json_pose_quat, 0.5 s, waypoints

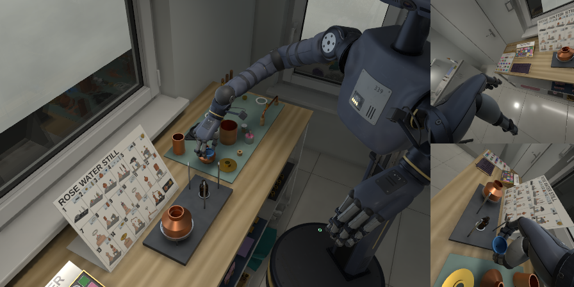R 495 -295 155, -1 -1 -100, 88 47 -1, 37, tips 15 19 124, 24 71 126, 6 72 125, -10 42 56, -22 41 51. L 410 351 521, 0 0 -100, -100 0 0, 96, tips 15 12 123, 21 -106 124, 4 -106 125, -13 -107 122, -28 -104 102. Base. Camera 810 645 1077, -26 -70 -66, -94 33 2
{"right": {"position": [0.495, -0.295, 0.155], "rotation": [0.001, -0.513, -0.858, 0.004], "gripper": 0.037, "thumb": [0.015, 0.019, 0.124], "index": [0.024, 0.071, 0.126], "middle": [0.006, 0.072, 0.125], "ring": [-0.010, 0.042, 0.056], "little": [-0.022, 0.041, 0.051]}, "left": {"position": [0.410, 0.351, 0.521], "rotation": [0.001, 0.708, -0.706, 0.000], "gripper": 0.096, "thumb": [0.015, 0.012, 0.123], "index": [0.021, -0.106, 0.124], "middle": [0.004, -0.106, 0.125], "ring": [-0.013, -0.107, 0.122], "little": [-0.028, -0.104, 0.102]}, "base": [0.000, 0.000, 0.000]}

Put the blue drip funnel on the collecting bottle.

{"right": {"position": [0.539, -0.211, 0.157], "rotation": [0.002, -0.406, -0.914, 0.003], "gripper": 0.023, "thumb": [0.016, 0.031, 0.123], "index": [0.023, 0.065, 0.124], "middle": [0.006, 0.067, 0.123], "ring": [-0.010, 0.043, 0.056], "little": [-0.021, 0.041, 0.051]}, "left": {"rotation": [0.002, 0.708, -0.706, 0.000]}, "base": [0.000, 0.000, 0.001]}
